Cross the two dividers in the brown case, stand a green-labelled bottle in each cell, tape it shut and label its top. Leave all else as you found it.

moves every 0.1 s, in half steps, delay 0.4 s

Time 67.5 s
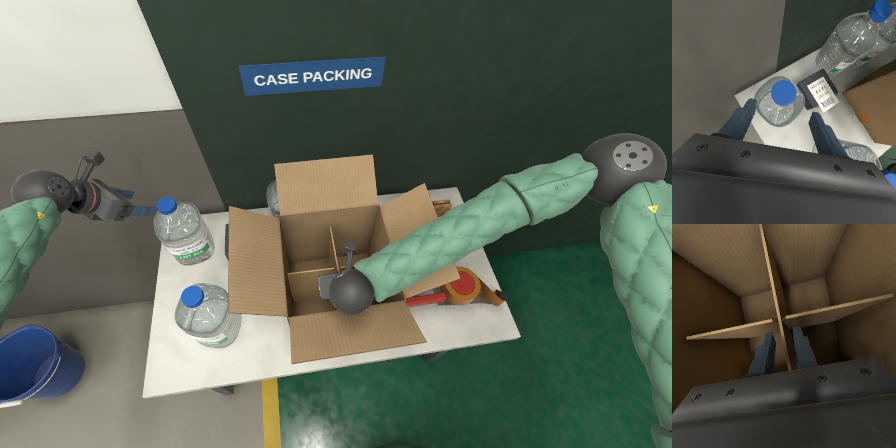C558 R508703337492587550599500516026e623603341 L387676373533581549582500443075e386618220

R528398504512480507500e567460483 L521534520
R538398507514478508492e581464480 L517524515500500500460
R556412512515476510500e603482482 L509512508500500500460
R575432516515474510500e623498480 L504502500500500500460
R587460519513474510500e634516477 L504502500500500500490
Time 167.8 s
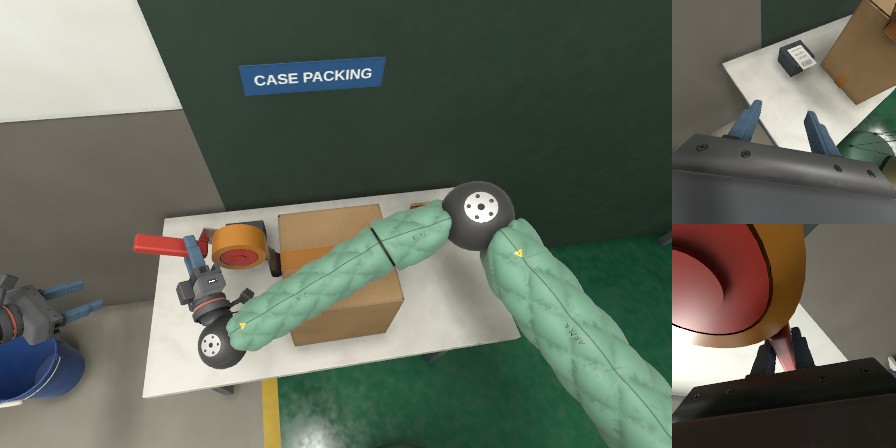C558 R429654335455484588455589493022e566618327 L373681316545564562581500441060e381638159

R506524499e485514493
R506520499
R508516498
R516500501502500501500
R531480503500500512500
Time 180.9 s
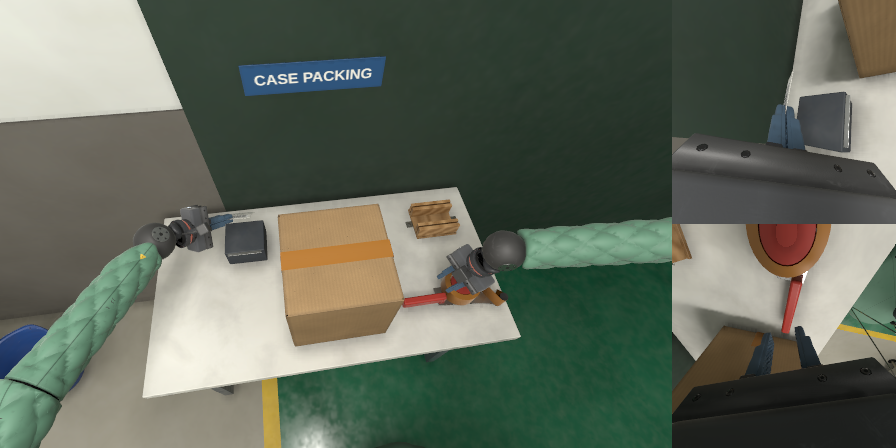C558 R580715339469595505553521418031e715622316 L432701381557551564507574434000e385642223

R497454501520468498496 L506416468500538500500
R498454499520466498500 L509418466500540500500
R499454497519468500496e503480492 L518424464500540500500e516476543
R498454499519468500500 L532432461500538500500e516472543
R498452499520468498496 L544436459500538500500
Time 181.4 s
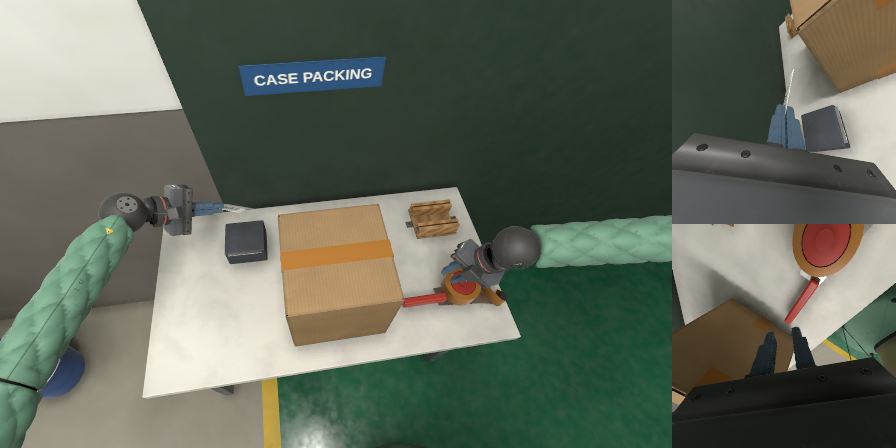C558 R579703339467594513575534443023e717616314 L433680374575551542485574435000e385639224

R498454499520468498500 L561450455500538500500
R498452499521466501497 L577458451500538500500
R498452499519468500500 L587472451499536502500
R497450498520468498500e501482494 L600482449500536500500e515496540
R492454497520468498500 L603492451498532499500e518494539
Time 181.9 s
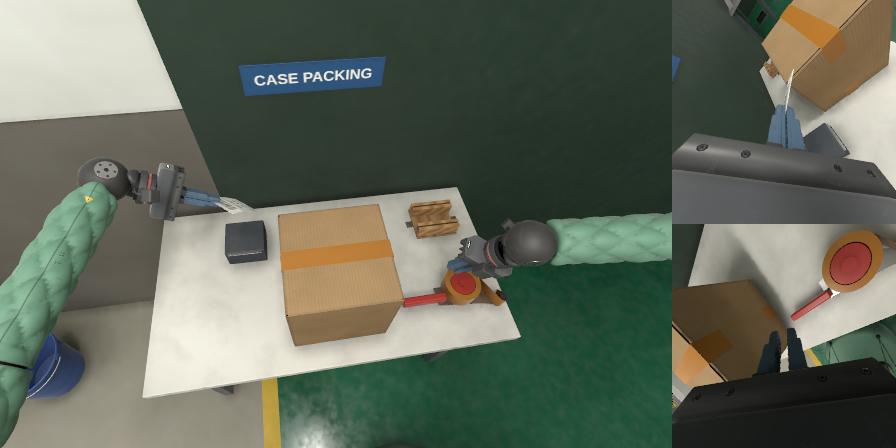C558 R578691340463591519588541476011e720611310 L439660364585551513463575444000e387633229

R486460496519468500494 L605496452498530499500
R481466493519468500500 L601498455500528500500
R475468491522468499500e485484512 L604496454500528500500
R470478488520468498500 L602498453500528500500
R465486488519468500500 L600498454500528500500
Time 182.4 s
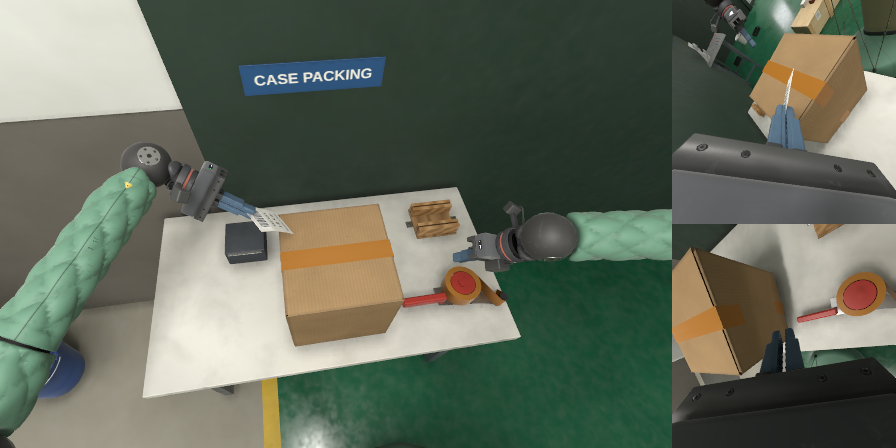C558 R576678339458587524591541513006e722607307 L463654351584551484447574460000e390630235

R459490486519466500500 L602500453500528500500e531502557
R457492485520466498500 L600498454500528500500e534494559
R457494482520468498500 L591498455500528500500e533500556
R457494482521468501500 L579504457500524500500e533508553
R456494484521468501500 L529520469500516500500e515518526
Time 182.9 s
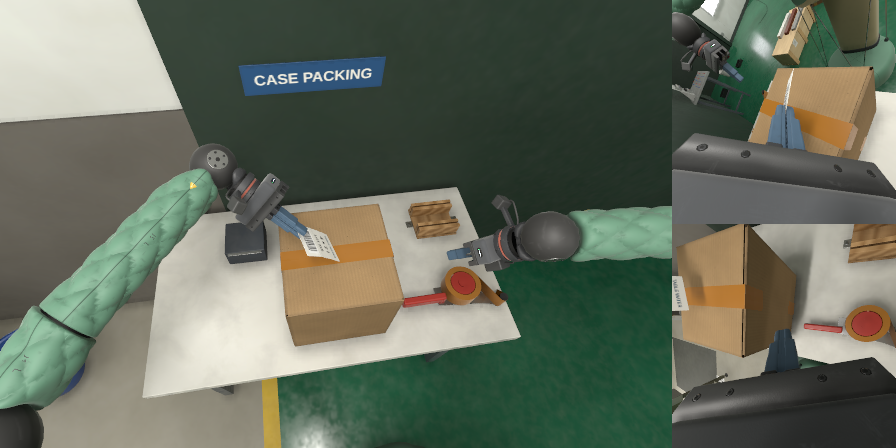C558 R569672337451583526582534546000e719604308 L491655339577552462438574475000e394631245

R454494483520468498500 L479534480e498520499
R452492482520468498500 L449538487e489520484
R452494482520468498500 L444542488e487524480
R454492483519468500500 L455542493
R457496485519468500500 L466546493500500500500
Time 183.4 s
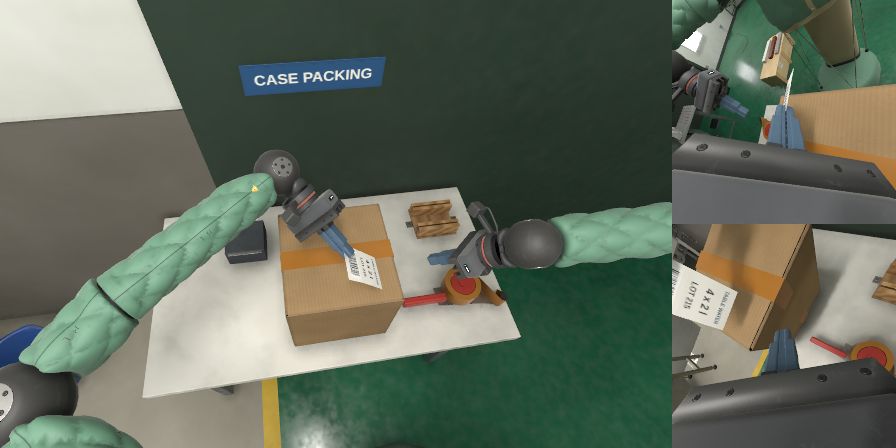C558 R557671334443579524563522575000e711601315 L511657328566552445433574490000e400630255

R465496488516474501500 L482542496
R474496489512480500500 L490536496
R486496492507488500500 L497520498
L499506497
hold
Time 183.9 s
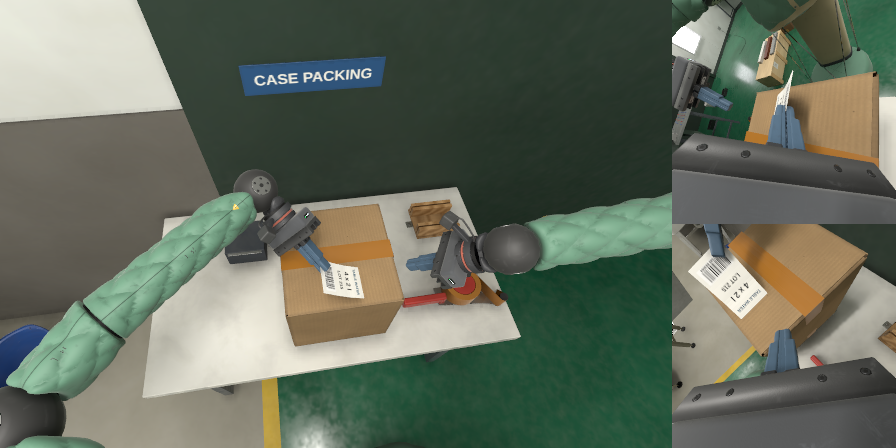C558 R544670330438575520537505593000e701599320 L499669326566551445434574490000e396636248

hold
R478506493e467500519
R451514491e436500535
R424522486e411506548
R411526485e399512553
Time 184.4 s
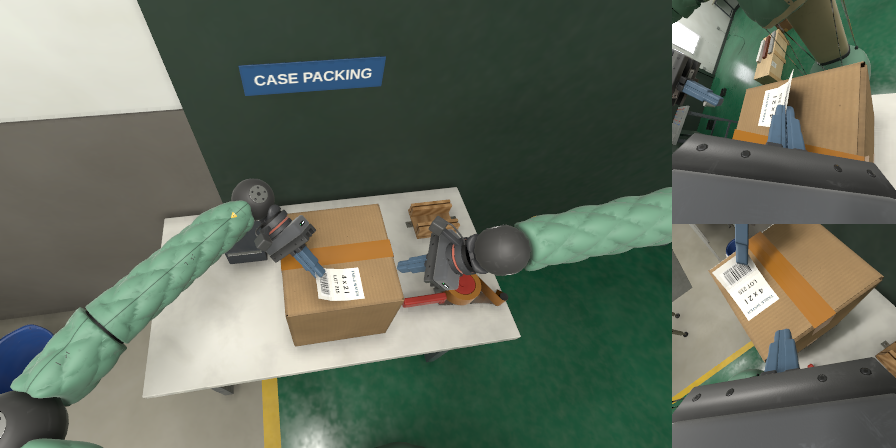C558 R540669329436574519528500596000e698598322 L497675326566551445434574490000e395639247

R416526483
R434522485
R461526490
R487526494 L507494497500500500515
R499518497 L506496499
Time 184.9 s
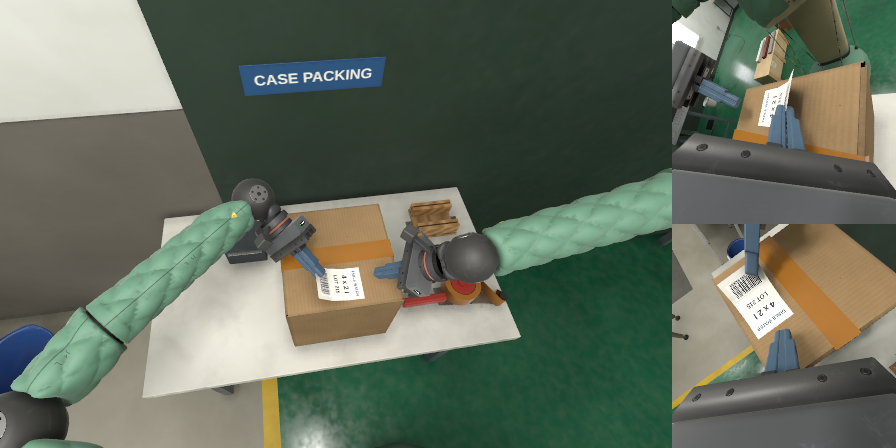C558 R525674326436575518528500596000e680598331 L497675326566551445434574490000e395638247

hold
hold
L497496501
L485482512
L471470520500500500505e509486512
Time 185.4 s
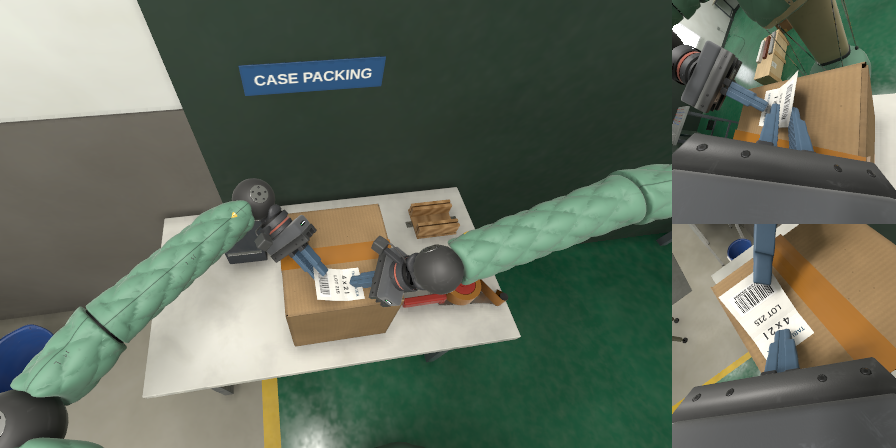C558 R515681324436574519528500596000e669603336 L498675326566551445434574490016e396638248

L455464512499496502500
L441464496497492501515
L428472467496488500500
L425482442493486500513e465498424
L421486430492484502500e461498407
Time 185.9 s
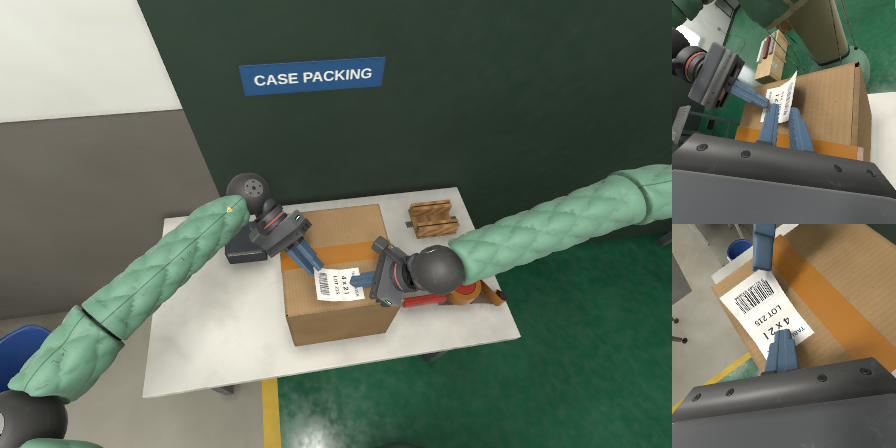C558 R515681324436574519528500596000e669603336 L494672328566551445434575490019e396637248

R498500499 L425486432492484502513e468504412
R488484497 L425486432490482501500e472504409
R471470494 L426486433490482501513e476504410
R439472488 L423486431492484502500e480500407
R415486485 L425488432493484500507
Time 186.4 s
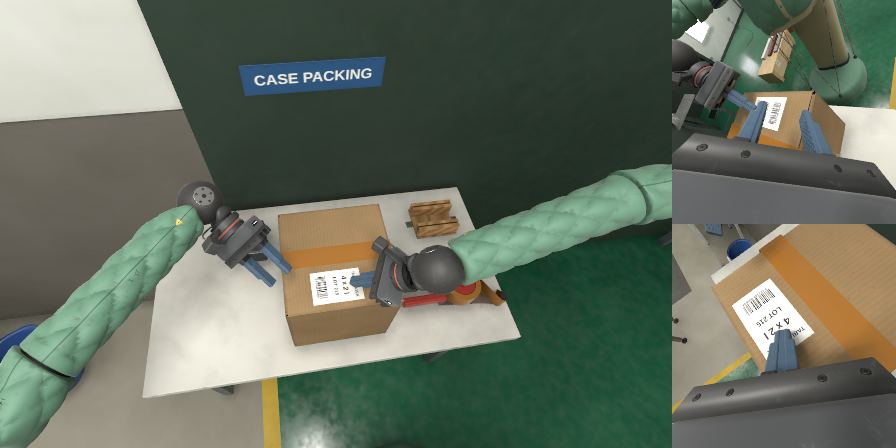C558 R515681324436574519528500596000e669603336 L475666318572549451435573479047e387635228

R418502484 L437490442493486500500
R441510489 L455490458494490501500
R477518495 L480492478
R509522501 L498494492
R536514503
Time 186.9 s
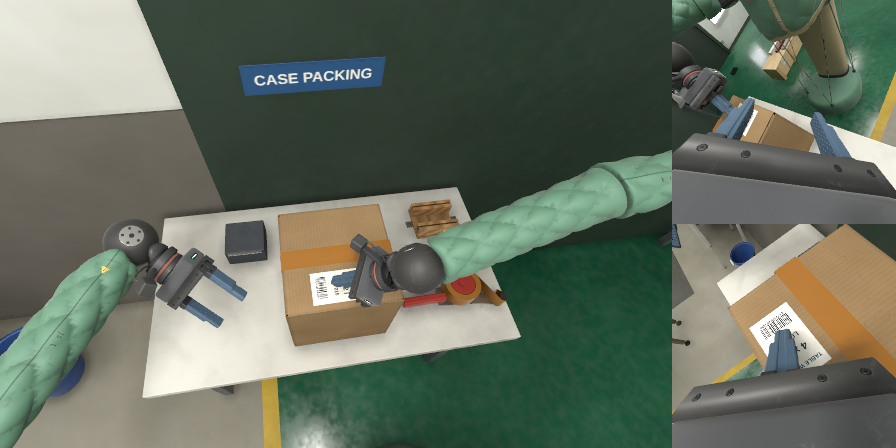C558 R502677322436575519528500596000e655599339 L453663300579546460440570462080e380635198

R551502506 L504496498500500500500
R564502507
R564502507
R563502509 L503498499
R563502509
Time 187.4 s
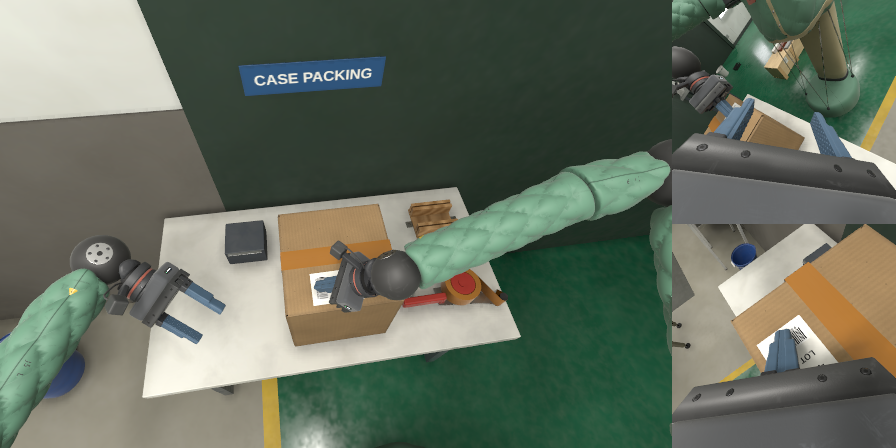C558 R496681322435574519528500596000e650603341 L447662294581545462441569458080e379636190

R561494507
R561484507499500497510
R567460513501502498500
R574444520500506500530e574462461
R584442528500510500500
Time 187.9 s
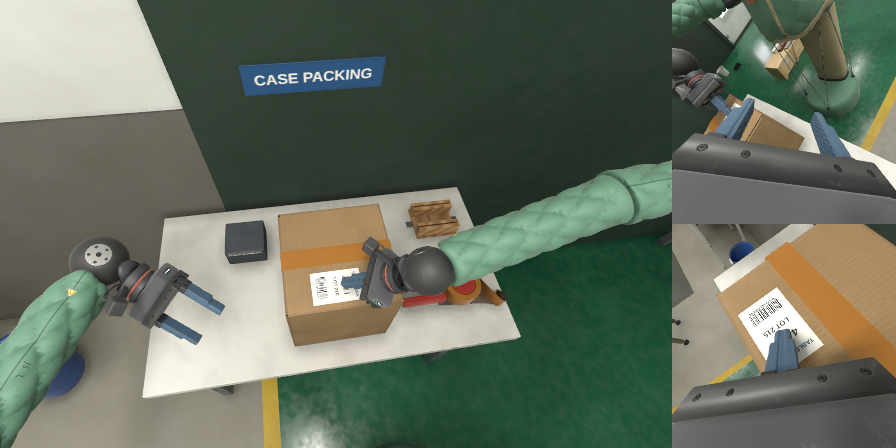C558 R512681324435574519528500596000e666604337 L446662294581545462442569458080e379636190

R588450536502512501522
R592454541502514501500
R594454542502514501519
R594452542500514500500e582500445
R591454540500514500512e574502445
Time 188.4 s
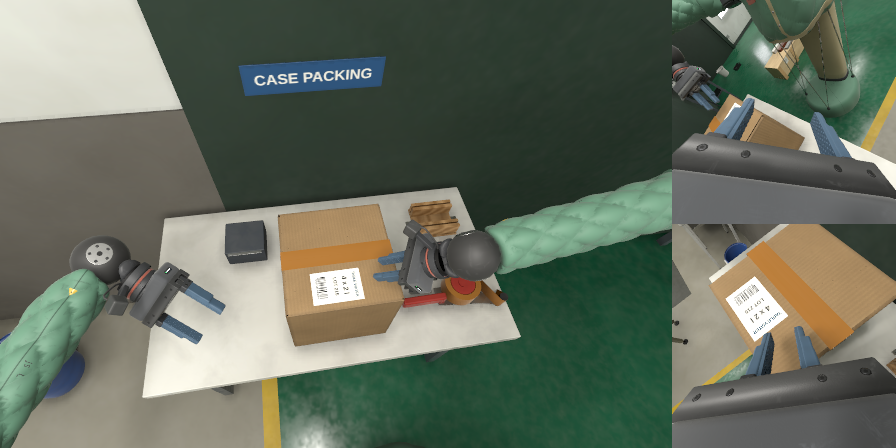C558 R531671329436574522532500595030e688597327 L447662294581545462442569458080e379636190

R573460531502512501500e558506456
R556470523502510501500e541508469
R532484513
hold
hold
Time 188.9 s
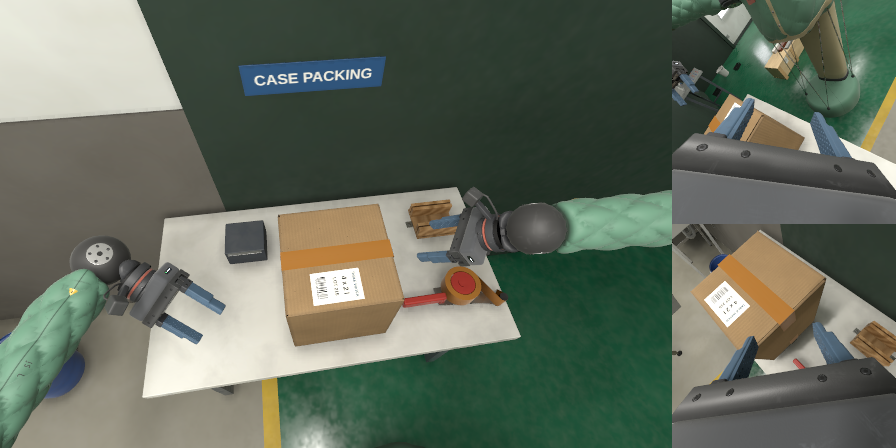C558 R555659341439573530544500590080e713597311 L447662294581545462442569458080e379636190

hold
hold
hold
L505496496
R504496498
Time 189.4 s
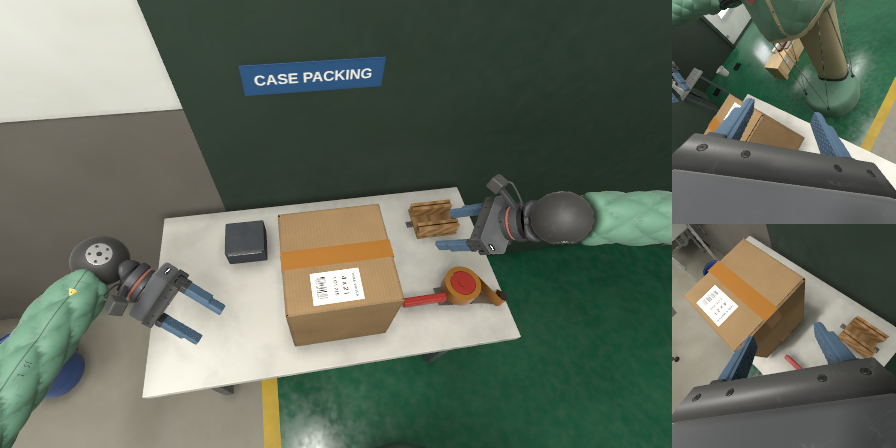C558 R563655345440573533548499588080e720598306 L446662294581545462442569458080e379636190

hold
R502498497
hold
hold
hold
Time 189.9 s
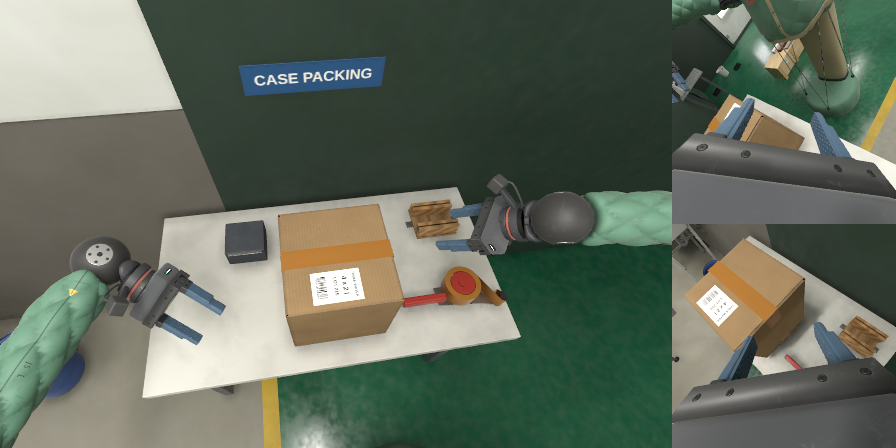C558 R563655344440573533548499588080e720598306 L447662294581545462442569458080e379636190

hold
hold
hold
hold
hold
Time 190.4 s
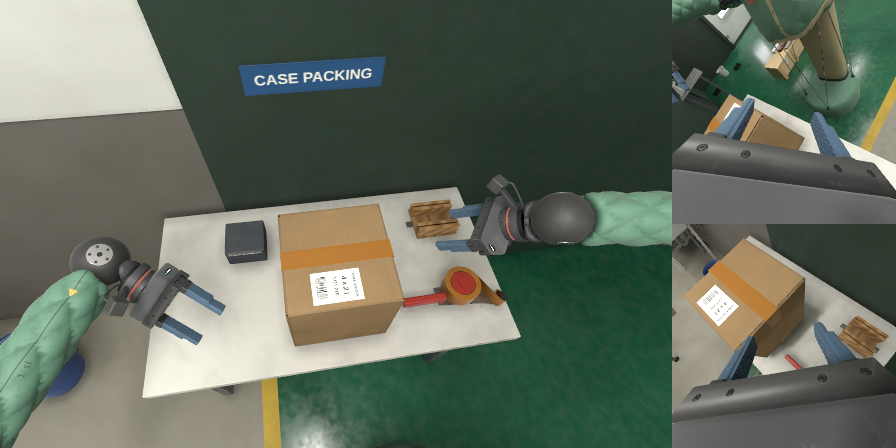C558 R563655344440573533548499588080e720598306 L447662294581545462442569458080e379636190

hold
hold
hold
hold
hold
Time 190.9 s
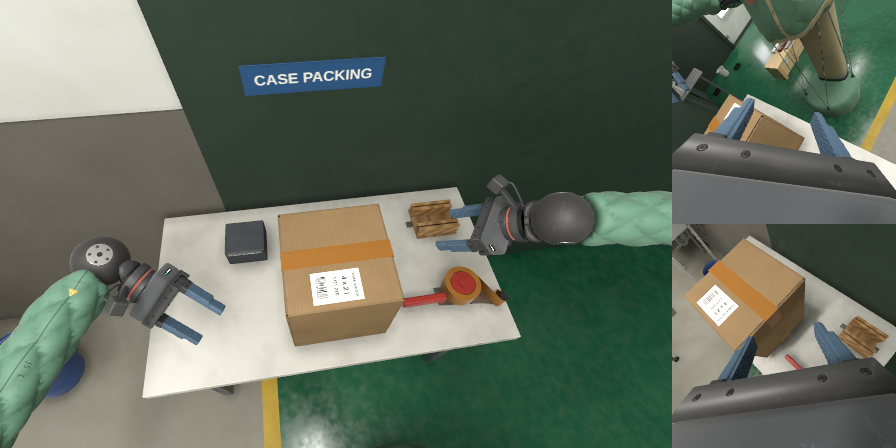C558 R563655344440573533548499588080e720598306 L447662294581545462442569458080e379636190

done
